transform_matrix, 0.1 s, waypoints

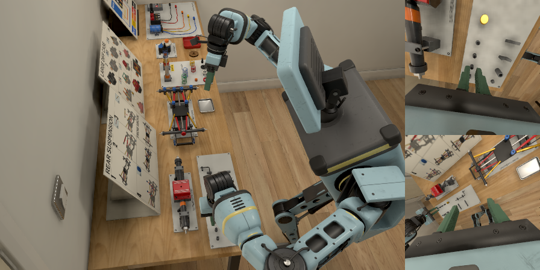R 451 -285 304, 21 21 -95, -28 -92 -27, 66. L 478 136 51, 0 0 -100, -100 -1 0, 14. Base. Camera 603 755 1147, -8 -68 -73, -99 12 0
right matrix: 0.937 -0.283 0.207 0.451 -0.325 -0.921 0.213 -0.285 0.131 -0.267 -0.955 0.304; gripper: 0.066
left matrix: 0.009 -1.000 0.003 0.478 -1.000 -0.009 0.003 0.136 -0.003 -0.003 -1.000 0.051; gripper: 0.014
base: 0.000 0.000 0.000

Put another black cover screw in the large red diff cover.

right matrix: 0.933 -0.296 0.205 0.452 -0.338 -0.916 0.215 -0.285 0.124 -0.270 -0.955 0.304
left matrix: 0.003 -1.000 0.005 0.478 -1.000 -0.003 0.002 0.136 -0.002 -0.005 -1.000 0.047
base: 0.000 0.001 0.000
